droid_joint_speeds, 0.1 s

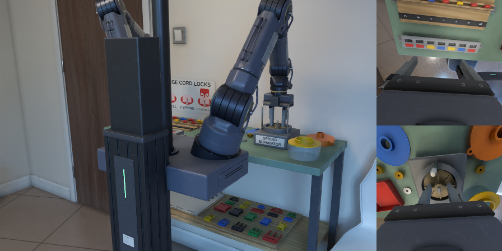R joints -14 31 -12 103 -19 49 16, 458 -195 86, 0 0 -100, 0 -100 0, 39. L joints 11 0 -16 105 -19 66 -20, 332 415 197, 0 0 -100, 0 -100 0, 110. Torso joints 478. Base. Camera -914 -741 442, 78 57 -24, 58 -81 -2

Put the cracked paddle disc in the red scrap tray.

[0.01, 0.05, 0.00, -0.03, 0.00, -0.02, 0.00, 0.89, 0.00, 0.01, 0.00, 0.00, 0.00, 0.00, 0.00, 0.00, 0.000, 0.000, 0.000, 0.00]
